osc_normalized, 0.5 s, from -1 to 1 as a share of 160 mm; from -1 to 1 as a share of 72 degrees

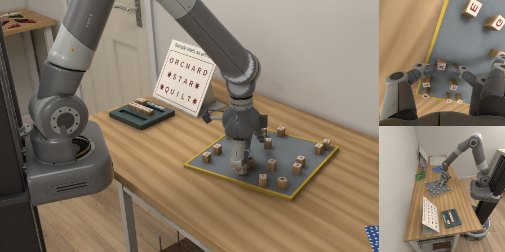R 502 -74 39, 2 4 -100, 56 83 4, 20, tips 0 -23 158, 30 122 159, 0 20 160, -30 125 157. Base. Camera 45 -1201 748, 24 87 -44, 95 -30 -5

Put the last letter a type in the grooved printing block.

[-0.003, 0.000, -0.014, 0.000, 0.000, 0.000, 1.00, 0.000, 0.032, -0.003, 0.000, 0.000, 0.000, 0.000, -0.034, -0.009, 0.000, -0.010, 0.006, 0.000, 0.000, 0.000]
